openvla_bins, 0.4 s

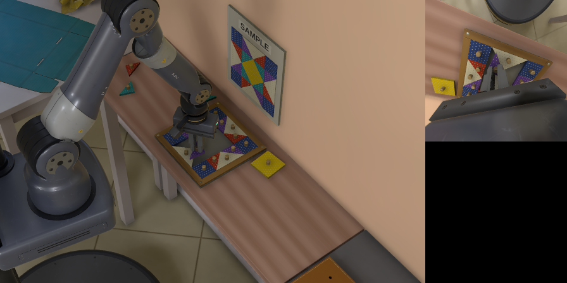R -42 13 1895, 2 65 76, -95 -22 21, 9. Base. Camera 1496, -1 -65 -76

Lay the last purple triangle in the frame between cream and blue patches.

130 131 126 128 121 121 1 128 128 128
